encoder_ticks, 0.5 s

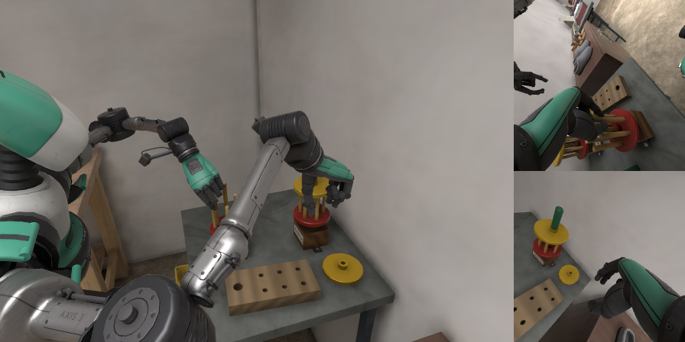R joints 120 50 -84 91 -99 77 -147, 619 -200 303, 1 0 -100, 99 17 1, 41, tips 15 19 125, 23 74 126, 6 75 125, -10 40 66, -21 39 59. L joints 103 58 -79 127 94 -58 -27, 447 58 196, 35 0 -94, 0 100 0, 1, tips 15 -35 124, 16 -57 125, 6 -44 71, -10 -41 63, -22 -40 57. Torso joints 172. Base. Camera 296 -659 687, 32 81 -48, 92 -39 -4
3411,2614,1088,3083,922,2922,377,41,15,19,125,23,74,126,6,75,125,-10,40,66,-21,39,59,3218,2708,1151,3490,3114,1391,1738,1,15,-35,124,16,-57,125,6,-44,71,-10,-41,63,-22,-40,57,172,0,0,2048

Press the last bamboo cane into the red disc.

3411,2614,1088,3083,922,2923,377,41,15,19,125,23,74,126,6,74,125,-10,40,66,-22,39,59,3213,2704,1148,3485,3108,1393,1738,0,15,-38,124,16,-54,125,6,-44,71,-10,-41,62,-21,-40,57,172,0,0,2048
